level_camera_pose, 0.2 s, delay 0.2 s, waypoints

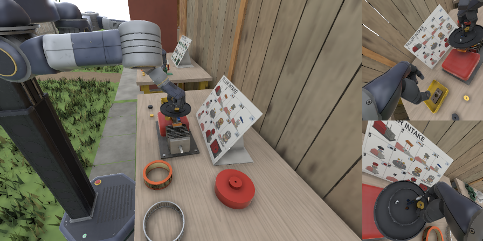R -15 385 674, 0 100 1, 99 0 -15, 8, tips 14 30 124, 15 63 125, 7 44 66, -9 40 59, -21 40 54. L -126 284 994, 0 100 0, -98 0 22, 22, tips 15 -21 124, 16 -72 125, 6 -43 74, -10 -40 66, -21 -40 59. Base. Camera 606, 1 56 83, 100 -1 0
R496596419500600501599500485008t500500500i500500500m500500500r500500500l500500500 L468571499500600500402500522022t500500500i500500500m500500500r500500500l500500500 B500500500

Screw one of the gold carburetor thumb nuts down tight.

R496596418500600500572500430000t503516495i502488496m500501496r499502498l500501499
